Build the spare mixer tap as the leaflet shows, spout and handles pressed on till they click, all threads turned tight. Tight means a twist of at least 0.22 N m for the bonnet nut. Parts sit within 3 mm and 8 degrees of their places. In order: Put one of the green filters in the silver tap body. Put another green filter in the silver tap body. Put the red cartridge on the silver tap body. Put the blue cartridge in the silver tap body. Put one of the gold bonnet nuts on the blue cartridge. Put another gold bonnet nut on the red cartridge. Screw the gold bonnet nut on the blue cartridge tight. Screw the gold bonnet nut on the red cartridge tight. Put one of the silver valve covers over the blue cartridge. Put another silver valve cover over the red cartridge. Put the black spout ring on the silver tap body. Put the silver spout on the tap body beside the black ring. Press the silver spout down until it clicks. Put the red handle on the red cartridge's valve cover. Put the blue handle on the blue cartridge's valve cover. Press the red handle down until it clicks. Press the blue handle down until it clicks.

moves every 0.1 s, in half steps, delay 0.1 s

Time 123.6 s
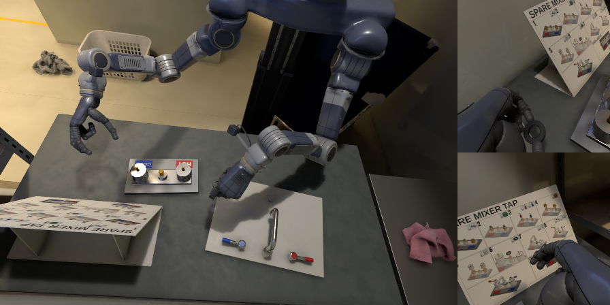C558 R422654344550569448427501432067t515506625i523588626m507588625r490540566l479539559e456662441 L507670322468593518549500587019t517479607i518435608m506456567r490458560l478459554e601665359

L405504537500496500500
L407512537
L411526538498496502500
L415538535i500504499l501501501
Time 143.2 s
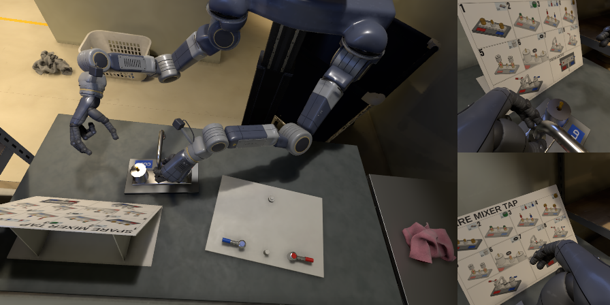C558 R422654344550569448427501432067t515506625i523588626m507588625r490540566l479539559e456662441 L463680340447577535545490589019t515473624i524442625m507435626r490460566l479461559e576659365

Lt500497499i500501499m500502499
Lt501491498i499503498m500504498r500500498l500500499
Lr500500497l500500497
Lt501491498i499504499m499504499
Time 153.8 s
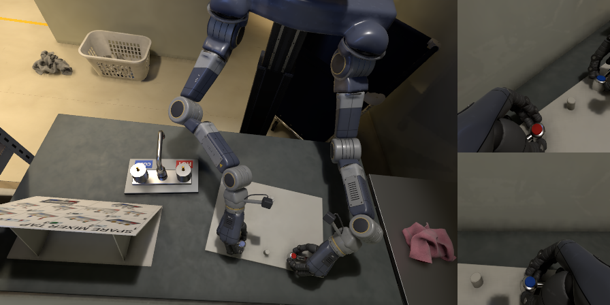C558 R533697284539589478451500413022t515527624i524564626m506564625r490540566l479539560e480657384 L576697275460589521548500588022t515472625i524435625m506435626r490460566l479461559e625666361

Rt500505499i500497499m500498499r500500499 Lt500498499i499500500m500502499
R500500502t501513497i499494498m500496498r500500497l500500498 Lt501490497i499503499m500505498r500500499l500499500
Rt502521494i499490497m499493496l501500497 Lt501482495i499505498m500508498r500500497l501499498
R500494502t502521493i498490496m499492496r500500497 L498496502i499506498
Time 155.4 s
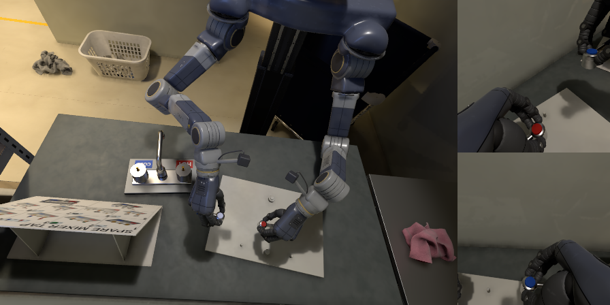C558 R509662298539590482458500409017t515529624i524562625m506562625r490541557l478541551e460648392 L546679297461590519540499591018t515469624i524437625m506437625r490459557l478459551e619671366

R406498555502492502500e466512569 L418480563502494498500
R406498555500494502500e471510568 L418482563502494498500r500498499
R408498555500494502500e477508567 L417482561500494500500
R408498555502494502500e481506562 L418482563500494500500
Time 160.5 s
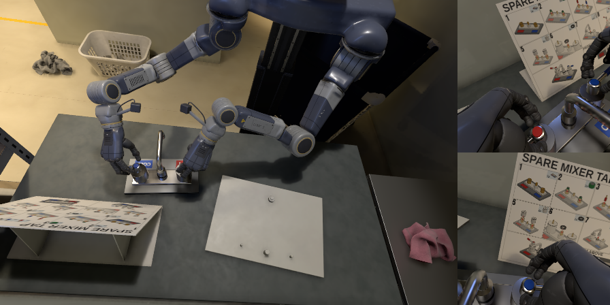C558 R442675339539592491478500402032t515522625i524569626m506570625r490542558l478541552e452658437 L482675342463592513524496597032t515477625i524430625m506430625r490458557l478459553e579661364

R504484501l500499504 L502484502r500501504l501500503
Rl500500503 Ll500500503
Rr500500502l500500502 Lr500500502l500500502
Lr500500502
Rt500505500i500494500m500496500r500500501l501499502 Lt500495500i500504500m500504500r500500503l501501502
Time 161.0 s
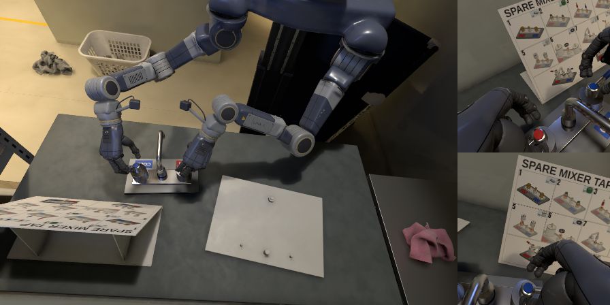C558 R442672339539592491478500402036t515521624i524572626m506572625r490540565l478540558e451656436 L481672342463592513524496597036t515479625i524428625m506428625r490460563l478460558e578659363

R502498502498496502500i500493500m500495500 L502498502499502496500t500494500m500505500
R502498502499492504500t500505500i500493500m500495500 L500498502497504492500i500504500r500500502
R502498502499490506500t500505500i500493500m500495500 L498498502493506485500t500495500i500504500m500505500
R502498502499488508500t500505500i500493500m500495500 L498498502490508479500t500495500i500504500m500505500
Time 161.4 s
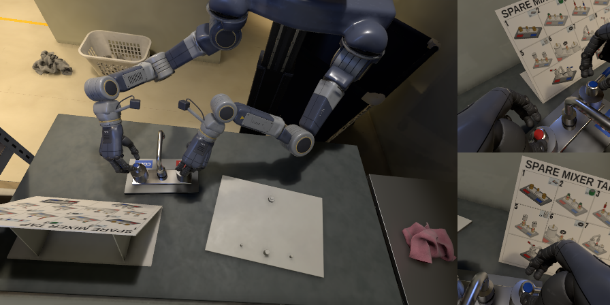C558 R442672339538592492482499402025t515526624i524565626m506567625r490541566l479539559e451656436 L481672342467594512525496597026t515473625i524432625m506433625r490460566l479461559e577658363

R504498501498480511500i500493500m500495500 L499498504490508475500t500495500i500504500m500505500e471464487
R506498501497472515500t500504500i500493499m500495500 L497496505489510472500t500495500i500504500m500505500
R506498501497470519500t500505500i500493499m500495500e486482492 L497496505489510473500t499495500i500504500m500505500
R506496501497468519500t500505500i500493500m500495500 L499498504490508477500t499495500i500504500m500505500
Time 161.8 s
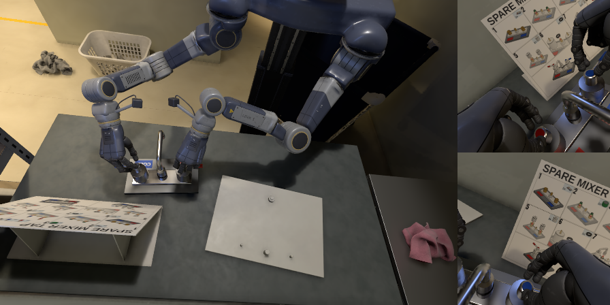C558 R442672339530595497499497400012t515531625i524557626m506561625r490541566l479539559e450654435 L481672342487599506532499595015t516467625i524437625m506439625r490460566l479461559e571651361

R506496501497468519500t500505500m500495500 L501498504491506483500t500495500i500505500m500505500
R506496501497468519500t500505500m500495500 L502496502494504489500t500495500i500505500m500505500
R507498503497468519500t500505500i499498499m500495500 L502498502497502494500t500495500i500505500m500505500
R505498503497468519500t500505500m500495500 L502498502499502496500t500495500i500505500m500505500
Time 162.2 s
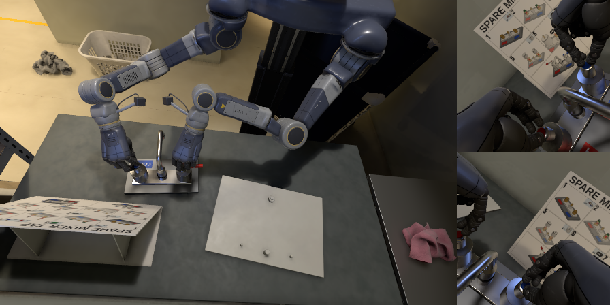C558 R442672339516599500524497403001t515537625i524551626m506555626r490541566l479539559e447651433 L481672342499600501535500594003t515462625i524443625m506445625r490460566l479461559e566647361

R504498501497472517500t500504500m500498500 Lt500496500i500505500m500504500
R505498503498478513500t500505498i499497499m500498498 Li500505500
R505498503497486509500t501511496i499494498m500495497r500500497l500500498 Lt500494498i499502499m500502499r500500499
R504498501499492506500t502516493i498491497m500493496 Lt501488496i498504498m500505497r500500497l500499498
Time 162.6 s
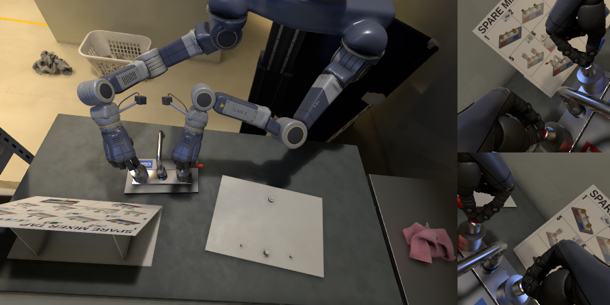C558 R442672340504600501543499410000t515541624i523551625m506552625r490541566l479539559e446649431 L481672342500600501536499593000t515458625i524448626m506448626r490460566l479461559e566646361

R502498502501494504500t501508497i499496498m500497499r500500497l501500497 Lt501489496i499503498l501500497
R502498502498496502500t500502499i499498499m499500500r500500497l501501497 Lt500495499i500501500m500503499r500500497l501500497
R504498501498496502500m499500500r500500497 Lr500500497l500500498
R502498502500496502500 L502500502l500499498
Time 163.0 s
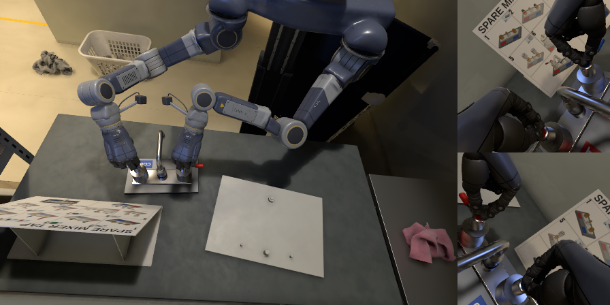C558 R442672339501600500547499411000t515542624i524550625m506551624r490540562l479540556e445648430 L481672342500600501536499593000t515456625i524447625m507449625r490460563l479461556e566646361

R502498502500496502500r500501498l500501499 L502504502t500496498r500499498
Rr500501499 L502510502t500497499r500499500l500499500
L502512502l500500501
L502512502t500496499r500500501
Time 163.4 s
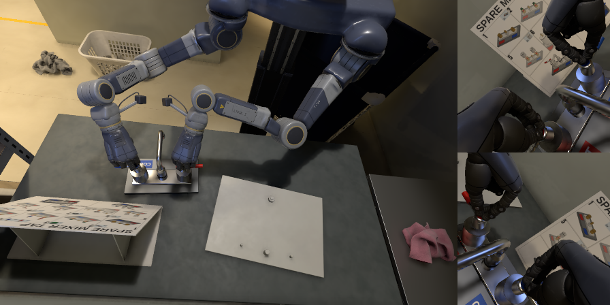C558 R442672339500600500549500413000t515542624i524550625m506551624r490541560l479541554e445648430 L481673342500600501536500593000t515457625i524447626m507449625r490459561l479460555e566647362

Rr500500501l500499501 L502516502t500492497i499503498m499503498
L504520501t500491497
L505524503i499503499m500504499
L504526501500500498500t501489496i499503499m500504499r500499499l500500499
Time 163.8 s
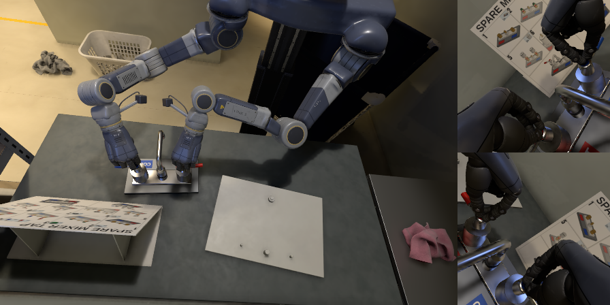C558 R443672340500600500549500413000t515542624i524550625m506551624r490541561l479540555e445648430 L481674342499600500536500593000t515457625i523448625m506450624r490459562l479460556e566647362

L504530501t501488496i499504499r500499498
L504532501t501486495m500504498l500500498
Lt502485495i499505499r499500498
Lt502484494i499505498m499505498r499500498l500499498
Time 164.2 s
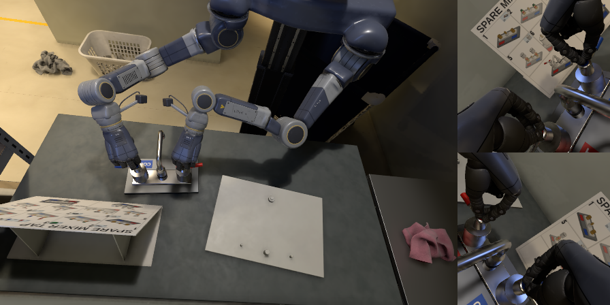C558 R443672340500600500549500413000t515542624i524550625m506551624r490541561l479540555e445648430 L481674342499600499536501593000t515458625i523449625m506451623r490458560l478460554e566647362

Lt502483493i499506497m499506498
Lt501485495i499505498m499505499r500499498
Lt501491497i499501499m500503500r500499499
Lr500500501l501500501
Lm500502500r500501502l501501502
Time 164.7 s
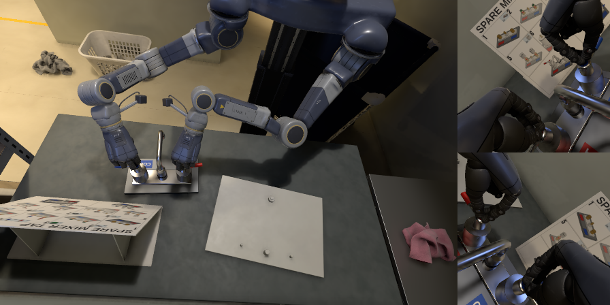C558 R443672340500600500548500413000t515542624i524550625m506551624r490541561l479540555e445648430 L480674342499600499537501593000t514457625i523449625m506451624r490458558l478459553e566647362

R500500498 Lr500501502
hold
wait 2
R500506500 L504510501
R500510500e499500506 L502490502
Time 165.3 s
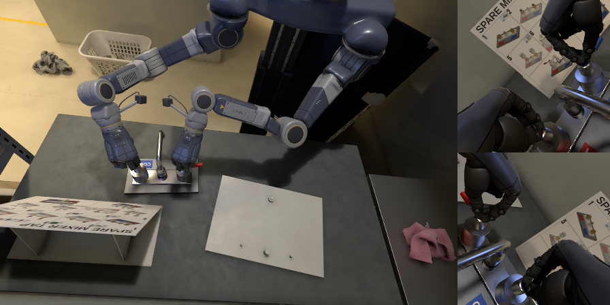C558 R443672340500600500549500413000t515542624i524550625m506551624r490541561l479540555e445648430 L480674342499600499537501593000t514458625i523448625m506451624r490459560l479460555e566647362

R502512500 L502476500t501490497i500503499m500503499r500500501
R503510504 L502468502t501490496i500504499m500504498
R503516506i500499500 L505470503t501489496i499504499m500505498r500500499l500500499
R503520504 L502472502t501488495i499505498
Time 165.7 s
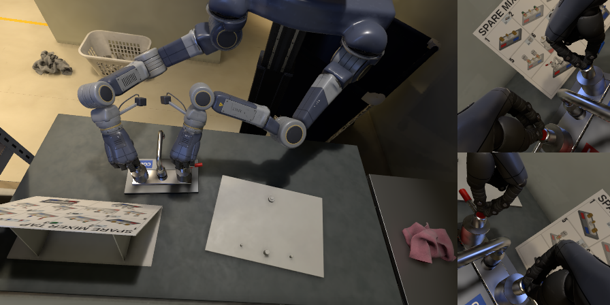C558 R442674339501600500548499413000t514541624i523549625m506551624r490541561l479540555e445648430 L480670342500600500536500593000t515456624i524448625m506450625r490459561l479460555e565645362

R501524504 L500482500t501487495i498505498m499506497r500499498l500499499
R501528504 Li498506498r500499498l500499499
R501532504 Lt501486494m499507496l500499499
R501532506t501504499i501502501 Lt501488495i499505498m500506497r500499497l500499498
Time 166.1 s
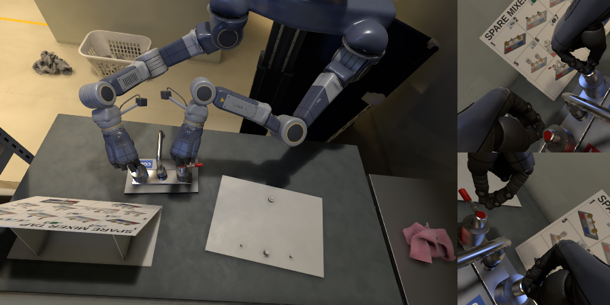C558 R443674339501600498548498412000t514540624i523547624m506550624r490541561l479540555e446649430 L481667342500600500536500593000t515455624i523448625m506450625r490458559l478459553e564644361

R499534506t502508498i500498500m500498500 Lt500497499i500501500m500502500
Ri500500499 Lm499501500r500500499l501500500
Rt502510497i500499499m500498499 Lt500497499r500501502l501501501
Rt502508498i500499500 Lt500497498i500501499m499501499r500501503l501501503
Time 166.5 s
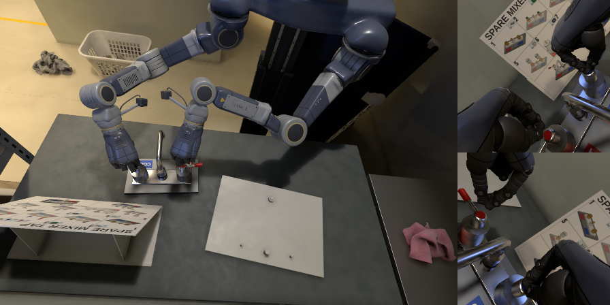C558 R443674339501600498548498412000t514540624i523546624m506550624r490541561l479540555e446649430 L481667342500600500536500593000t516457624i524448626m506450625r490457556l478458552e564644361

Rm500499500 Lr500501503
Li500501499
Lt501496499
L496502499r500500501
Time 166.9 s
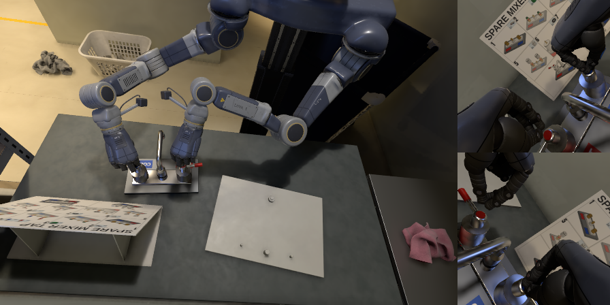C558 R443674339500600498548498412000t514540624i523545624m506549624r490541561l479540555e446649430 L481667342500600500536500593000t515457624i524448625m505450625r490459560l479459554e564644361

Lt500496499
Rt502509497i499498499m500498499 Lt500496499i499502500m501501500
Rt502510496r499500499l500500499
Rt502509497l500501499
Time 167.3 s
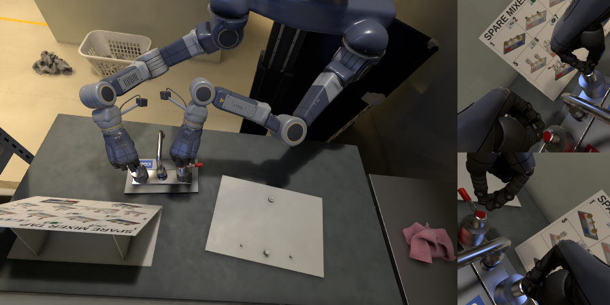C558 R443674339500600498548498412000t514540624i523545624m506549624r490541561l479540555e446649430 L480667342500600500536500593000t515457624i524447625m505450625r490459561l479459555e563643362

R499524506t502506498i500501500m500501500 L502492500t500498500i500500499m500499500
R498504502t502493501i503515504m501514503r500500502l501500502 L509470503500500502500t500512502i501488502m500487502r500500502l500500501
R500482500t501474502i504532504m501531503r500499505l501498503 L523454506503496508500t500530502i502477502m500471502l501502503
R502460498t501465500i502539501m500535501l500499503 L546456510506492521500t499537500i500467500m500469500r500499503l500502503
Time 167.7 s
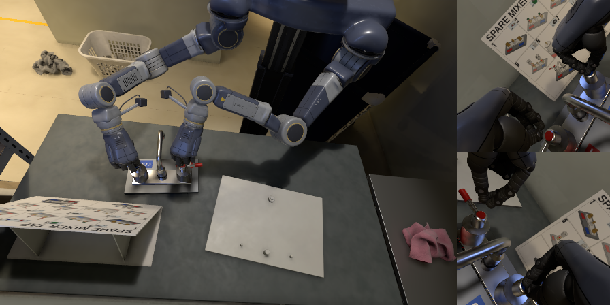C558 R442674339501600500549499413000t514540624i523548624m506552625r490541560l478541555e445649430 L481664342499600500536500593000t516458625i524446626m506447626r490459561l479459555e564643361

R505444505500502500500t500471499i500530498m500527498r500499504e485470497 L568466514508490531500t500529498i499474498m500473498r500500502l500502503e562544481
R507436519501502496500i498517497m500514498r500500502l500500502 L578470517508488533500i499484498r500500502l500500502
R504440534506504489500 L578474519508488533500t500506499
R499458549510508478500 L575478519508486535500i500498500r500501501
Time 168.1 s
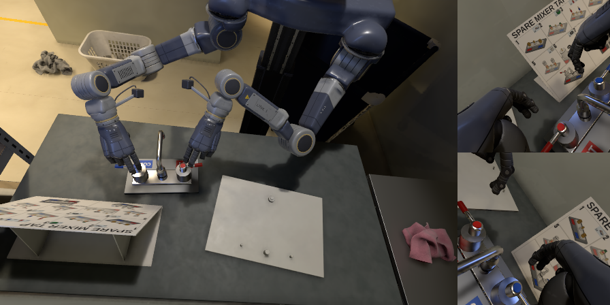C558 R442663340502600501548500412066t515506625i525587626m506588625r490540565l478539558e443643429 L492656344479598504529502596066t515494625i524413626m506413625r490458564l478462559e575651358

R496472560513512469500l501500501 L572478518508486535500r500501501l500500501
R497476565512512467500 L572478518510488533500
R500476567513512469500e500498533 L570480518510488531500r500501501
R500476567515512469500 L566482517507488529500
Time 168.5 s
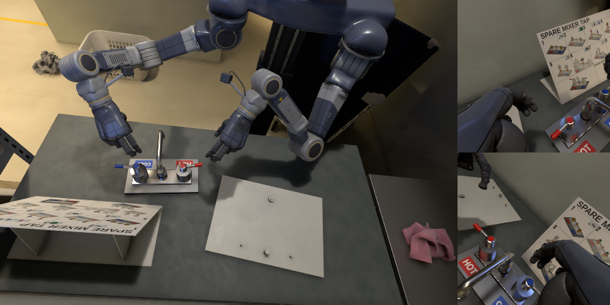C558 R442656352523597508541498409070t515504624i524589625m507589625r490540566l479539559e442643434 L507650348454588507519502598071t515496624i524411626m506411625r490459565l478461560e589664362

R500476567515512469500e500496533 L555484513507490525500
R499478565515510469500e497486543 L538490509505494517500
R499478563513510469500e495476552 L521494504502498510500
R498480557511510472500e500482547 L509498503
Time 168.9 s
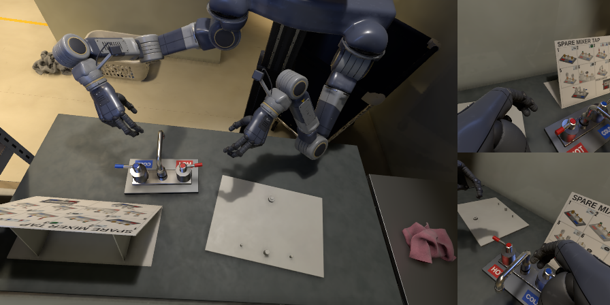C558 R443650367546588515532499405070t515504624i524589625m507589625r490540566l479539559e442641443 L518646351437578507511500599071t515496624i524411626m506411625r490460566l478461560e598672369

R500484549510508478500e504492532
R504488532507506484500
R503494518505504491500
hold
